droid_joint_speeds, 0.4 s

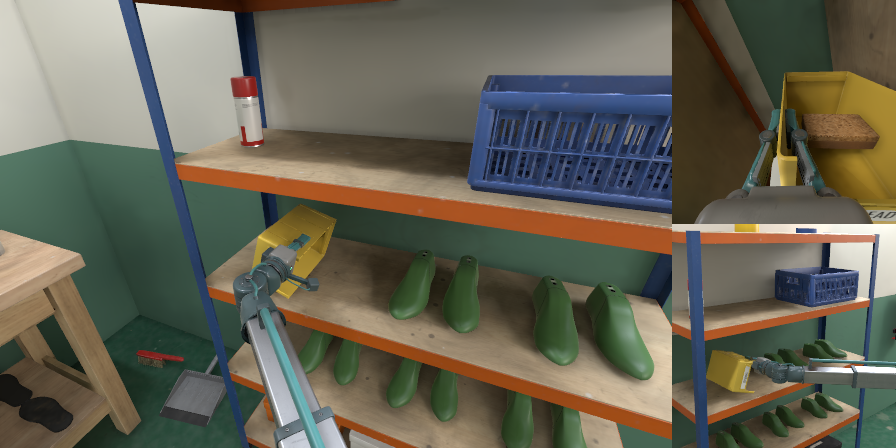R joints 42 92 195 195 -89 -49 15, 682 -794 1010, -1 -100 0, 30 0 -95, 3. Torso joints 495. Base. Camera 288 -128 1467, 36 -81 -47, -92 -39 -3

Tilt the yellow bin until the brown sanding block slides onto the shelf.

[-0.10, -0.03, 0.052, 0.052, -0.03, -0.10, 0.57, 1.00, 0.000, 0.000, 0.000, 0.000]
